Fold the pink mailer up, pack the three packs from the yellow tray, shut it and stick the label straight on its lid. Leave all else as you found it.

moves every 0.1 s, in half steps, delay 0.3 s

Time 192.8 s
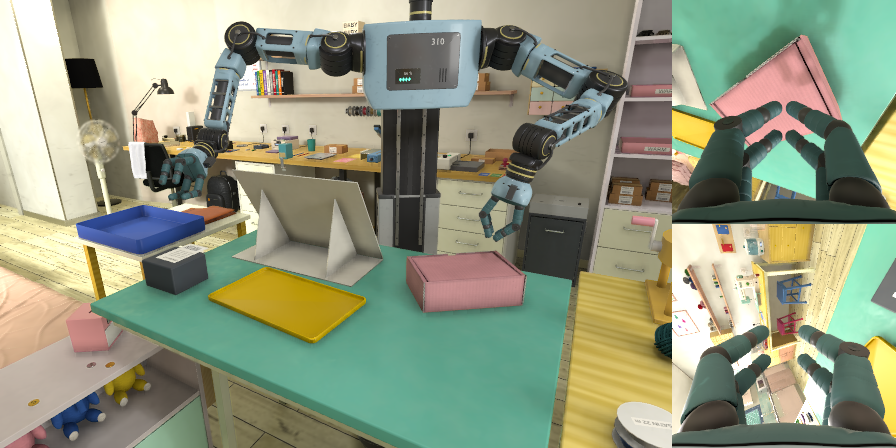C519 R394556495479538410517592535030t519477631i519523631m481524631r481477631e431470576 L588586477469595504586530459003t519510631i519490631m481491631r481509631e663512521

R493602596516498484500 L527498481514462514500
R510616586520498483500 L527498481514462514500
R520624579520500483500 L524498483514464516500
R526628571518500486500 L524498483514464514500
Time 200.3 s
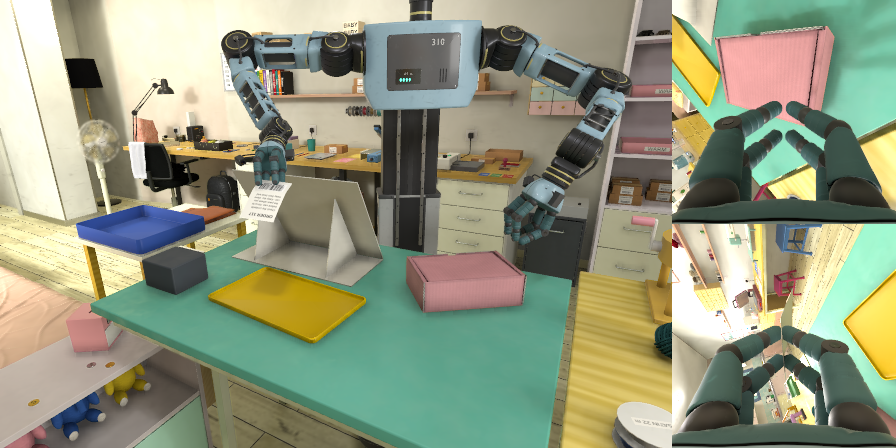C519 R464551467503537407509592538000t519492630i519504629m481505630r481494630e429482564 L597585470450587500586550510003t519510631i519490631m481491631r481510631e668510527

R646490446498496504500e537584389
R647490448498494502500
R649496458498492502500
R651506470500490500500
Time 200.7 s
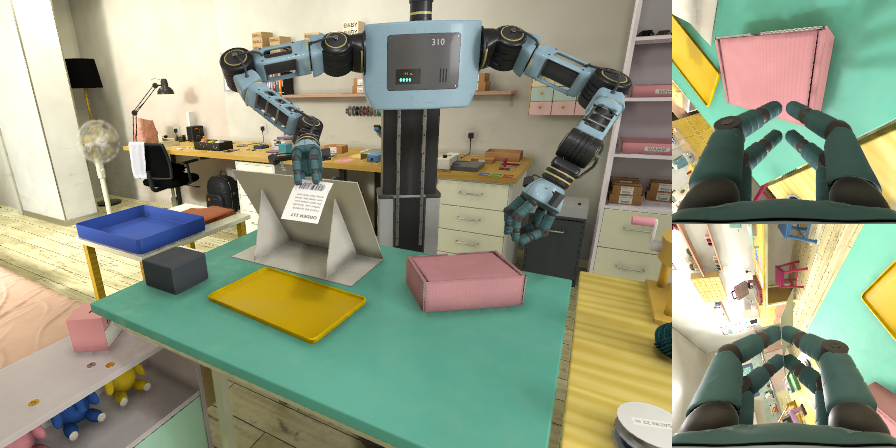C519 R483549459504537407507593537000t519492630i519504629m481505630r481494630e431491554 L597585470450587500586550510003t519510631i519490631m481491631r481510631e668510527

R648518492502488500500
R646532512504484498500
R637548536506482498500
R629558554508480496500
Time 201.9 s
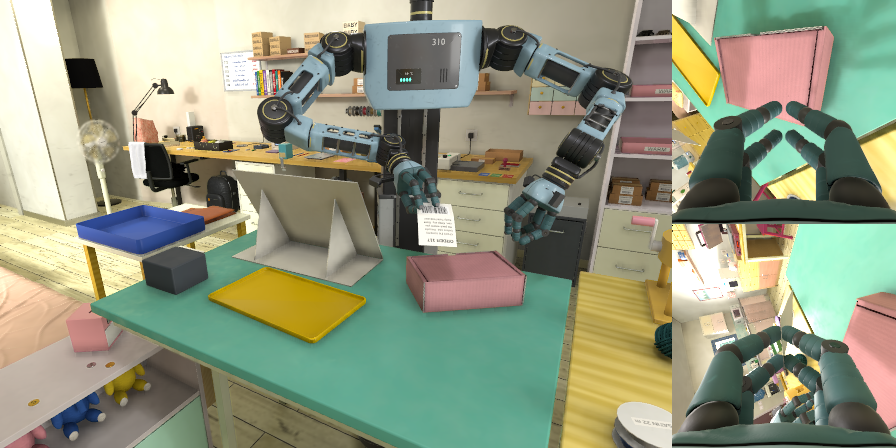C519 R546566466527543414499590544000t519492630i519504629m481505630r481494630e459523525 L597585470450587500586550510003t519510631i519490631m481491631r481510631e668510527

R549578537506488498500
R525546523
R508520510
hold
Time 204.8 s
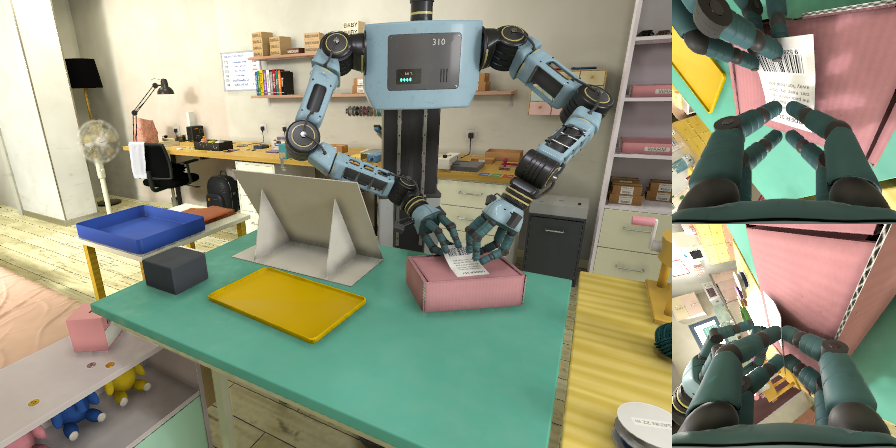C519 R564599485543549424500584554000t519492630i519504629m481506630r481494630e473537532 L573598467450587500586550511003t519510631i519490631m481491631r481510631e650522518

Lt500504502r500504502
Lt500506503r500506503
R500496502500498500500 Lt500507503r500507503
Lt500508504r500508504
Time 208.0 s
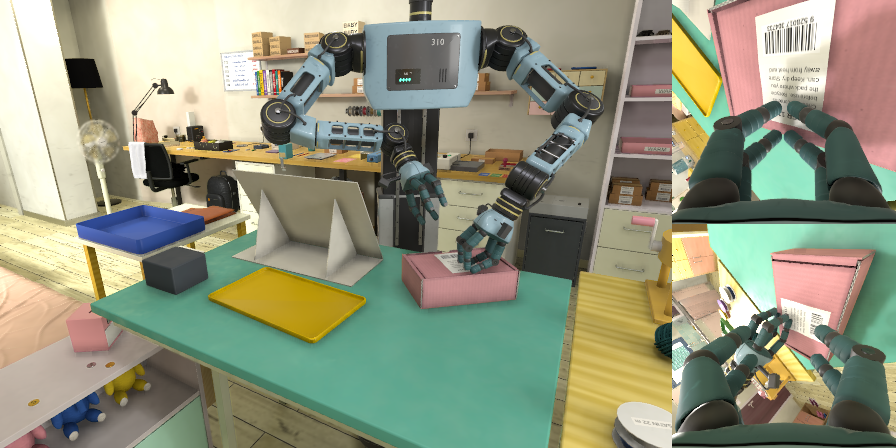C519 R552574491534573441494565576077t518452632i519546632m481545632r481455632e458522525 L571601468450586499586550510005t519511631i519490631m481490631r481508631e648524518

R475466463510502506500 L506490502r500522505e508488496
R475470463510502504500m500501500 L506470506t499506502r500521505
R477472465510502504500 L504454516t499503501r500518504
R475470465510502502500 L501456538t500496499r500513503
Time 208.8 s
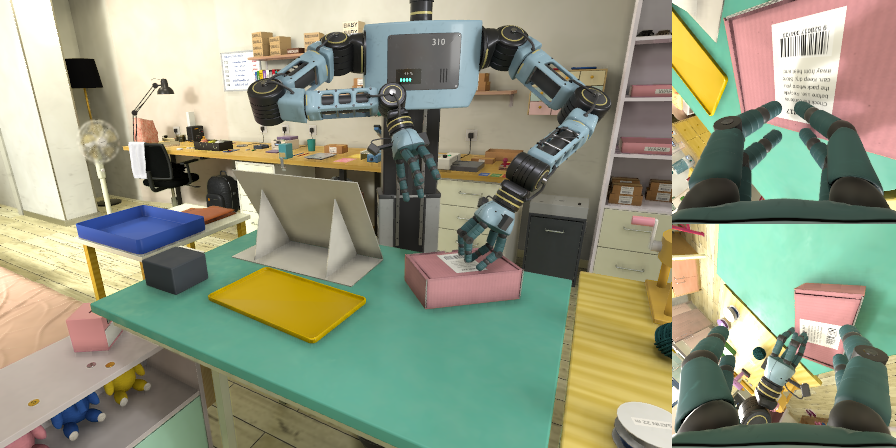C519 R542556478523584451492551585112t518434631i519566631m481566631r481434631e454508518 L571595470450587499586550511010t518516633i519490631m481490631r481528636e653520519

L495526538r500493498
L500534518
L500538510
L500540506
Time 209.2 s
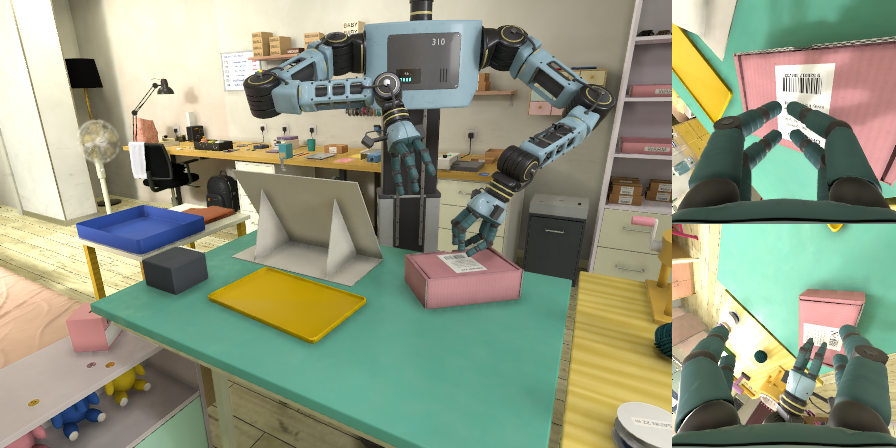C519 R539553474522586455492548588112t518434631i519566631m481566631r481434631e452506518 L570595480450587499586550511004t518510631i519490631m481490631r481513632e656520522

L500538504
L500528504
hold
R500500500 Lr500505503
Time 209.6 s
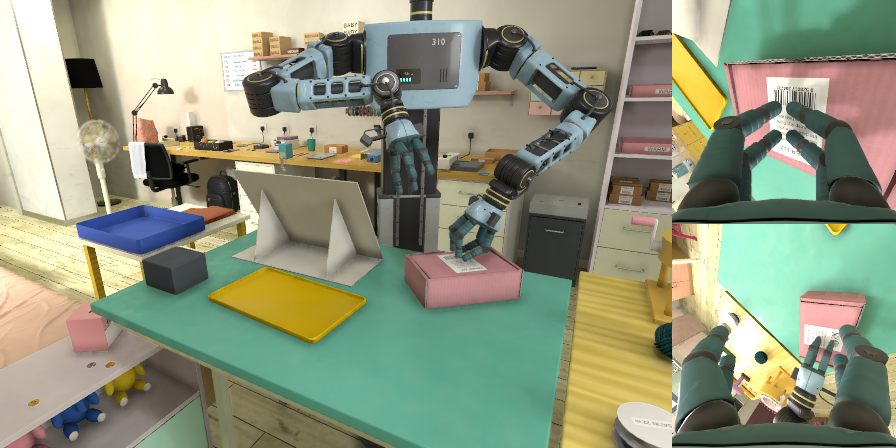C519 R538552473522587455492547588112t518434631i519566631m481566631r481434631e452505518 L570601482450587500586550511004t518510631i519490631m481490631r481510631e655523523

Lt500503502r500507504
L496502504t500504502r500509504
L496494504t500505503r500511505
L496486504t500506503r500512505
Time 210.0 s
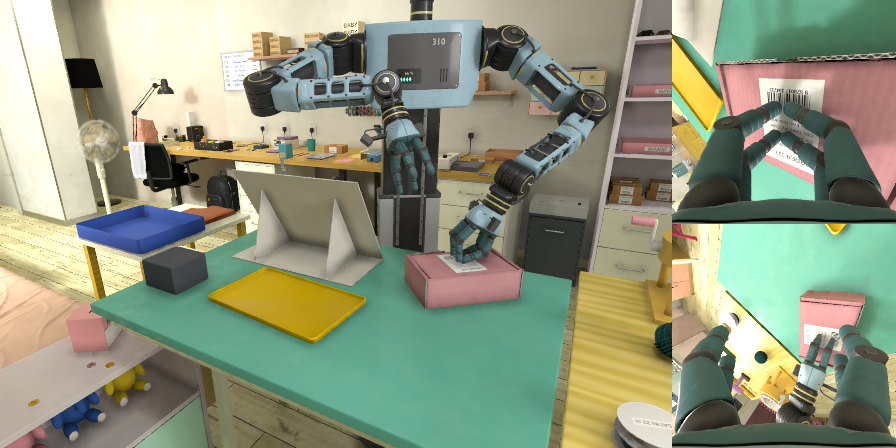C519 R538552473522587455492547588112t518434631i519566631m481566631r481434631e452505518 L570603482450586499586550510000t518506629i519490631m481490631r481503628e654523523

L500476504r500512505
L510444504r500511504
L524412505t500500499r500509503
L550394505t500498499r500500499
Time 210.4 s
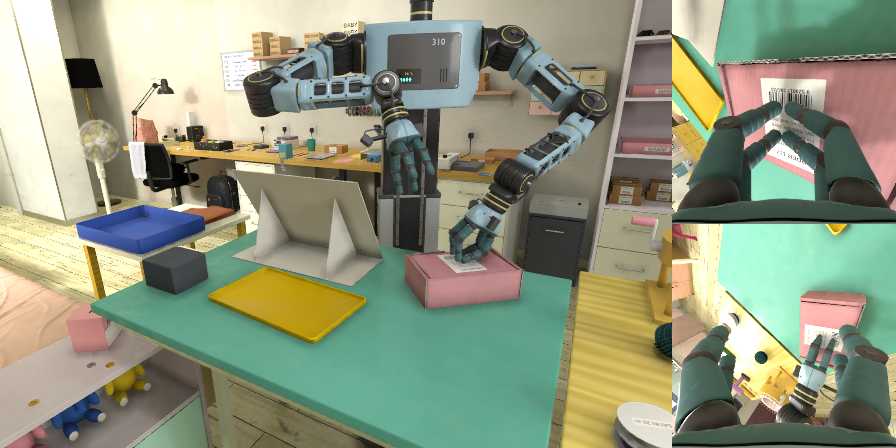C519 R538552473522587455492547588112t518434631i519566631m481566631r481434631e452505518 L570602482450587499586550510003t518509631i519490631m481490631r481506630e655523523

L574398508t500503499i500495500m500495500r500500498e571432524
L598416511t500516499i500483500m500483500r500511497
L616432513t500527500i500472500m500472500r500524499
L626446513t500534500i500464500m500464500r500534499
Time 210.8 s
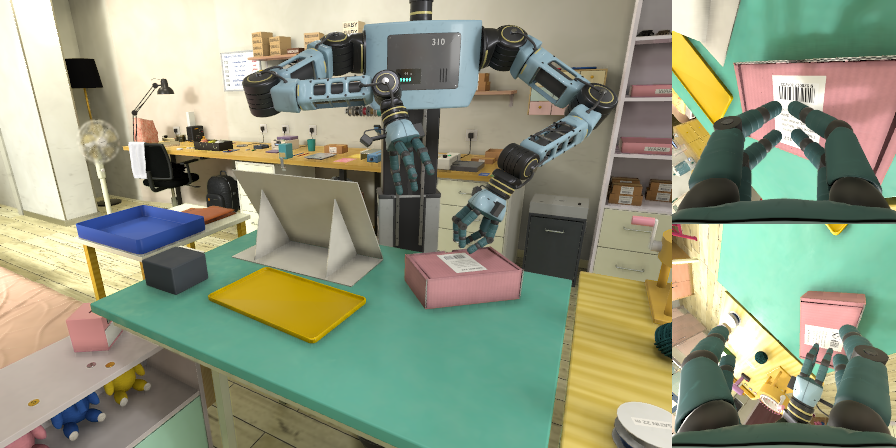C519 R538552473522587455492547588112t518434631i519566631m481566631r481434631e452505518 L574589483450587499586550511005t518511632i519490631m481490631r481515633e663516525

L632452514t500538500i500461500m500460500r500539500
L634454514t500528500i500470500m500470500r500530500
L628456513i500479498m500479498r500520498
L592468511t500507499i500490499
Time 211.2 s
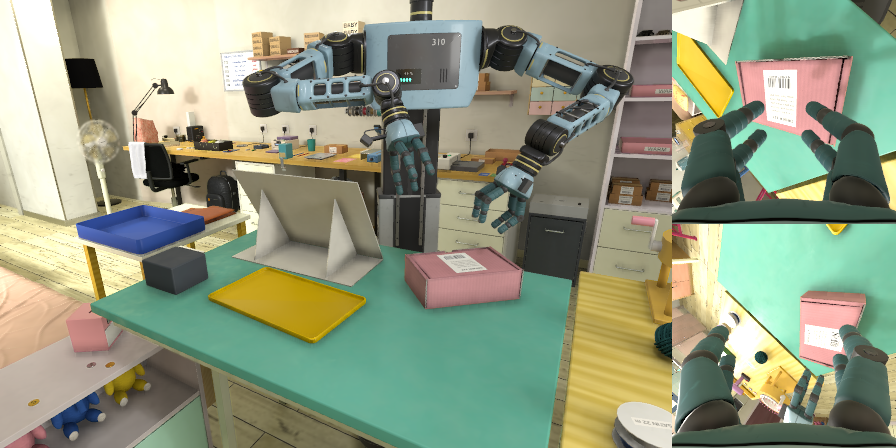C519 R538552473522587455492547588112t518434631i519566631m481566631r481434631e452505518 L589580484450587499586550511054t518536632i519466632m481466632r481534632e672507532

L554482507i500495499r500504499
Lm500498500
Lr500501500
hold
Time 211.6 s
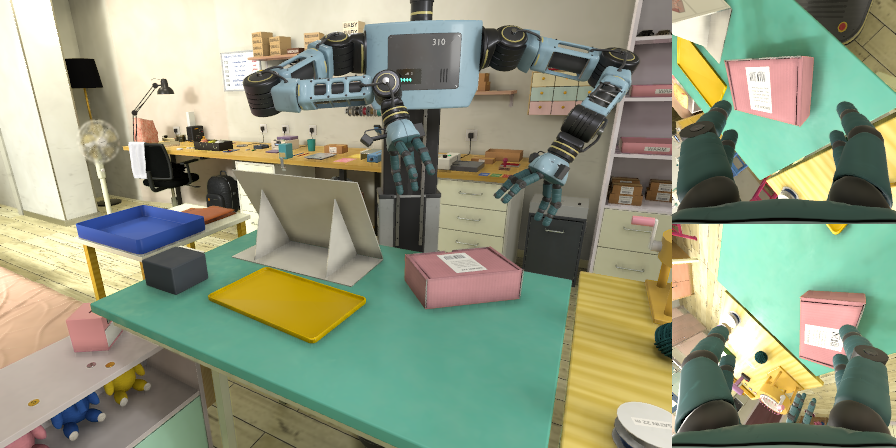C519 R538552473522587455492547588112t518434631i519566631m481566631r481434631e452505518 L608573486450587499586550511112t518564632i519436631m481436631r481564631e680497542

L498498502
hold
hold
hold
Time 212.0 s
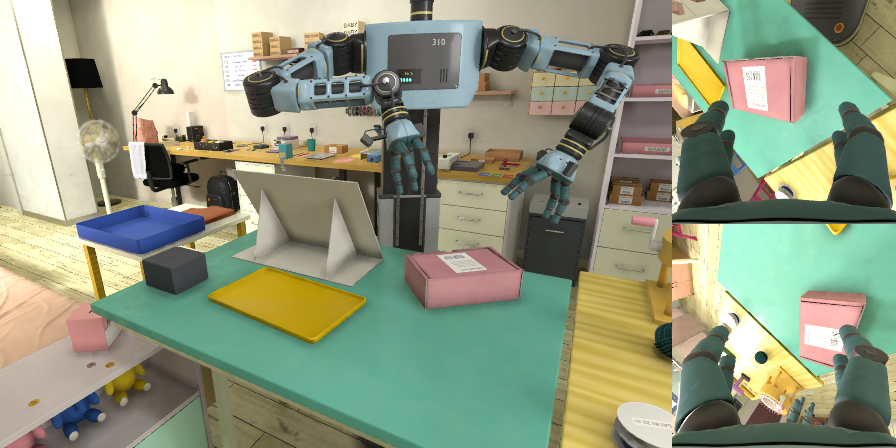C519 R538552473522587455492547588112t518434631i519566631m481566631r481434631e452505518 L611572486450587500586550511112t518565631i519434631m481434631r481566631e681495544

R498500504 L496498502
hold
hold
hold
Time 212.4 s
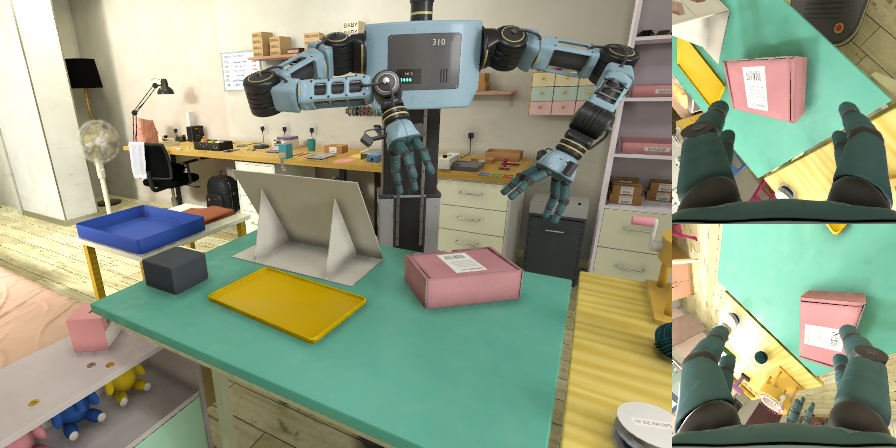C519 R538552473522587455492547588112t518434631i519566631m481566631r481434631e452505518 L611572486450587500586550511112t518565631i519434631m481434631r481566631e681495543

R500500502
hold
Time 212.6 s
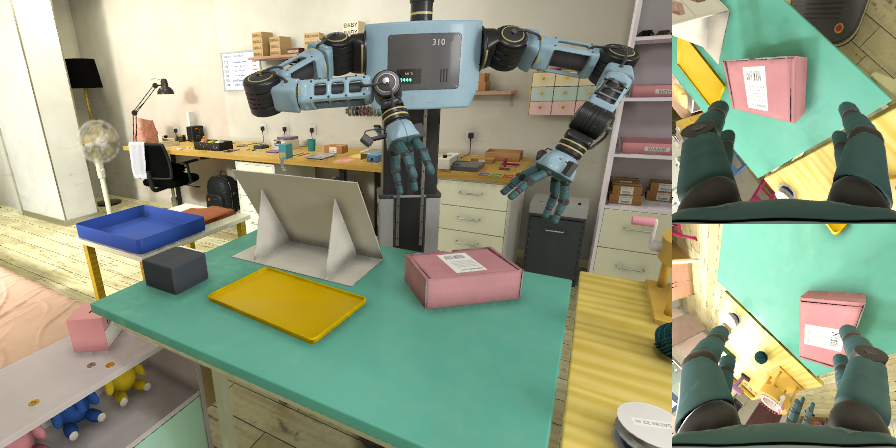C519 R538552473522587455492547588112t518434631i519566631m481566631r481434631e452505518 L611572486450587500586550511112t518565631i519434631m481434631r481566631e681495543

hold
hold
hold
hold
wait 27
done
